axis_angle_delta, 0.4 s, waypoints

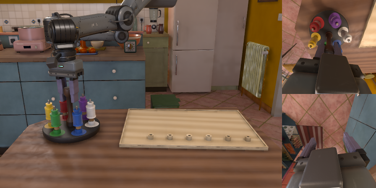R 497 -261 908, 0 0 -100, 0 -100 0, 94. L 491 625 978, 0 0 -100, -82 57 0, 30. Base. Camera 484 1438 1247, -26 -91 -31, -96 28 -1

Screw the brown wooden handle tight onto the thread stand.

right position: -0.1 0.0 0.0
left position: -0.1 0.0 0.0; rotation: 0.00 0.00 -1.00 49.5; gripper: 2.2
base: 0.0 0.0 0.0
